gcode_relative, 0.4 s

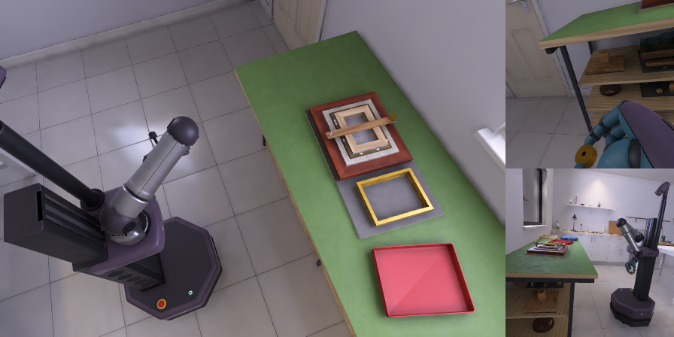R 307 408 748, 8 75 -66, 99 -11 0, 14, tips 16 27 124, 15 66 126, 6 45 63, -10 43 56, -22 42 51. Base. Camera 401 -455 1989, 12 43 -90, 94 -35 -4

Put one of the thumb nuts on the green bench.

G91 G1 X0.1 Y0.8 Z34.6 A0.0 B0.0 C0.0 S0.0
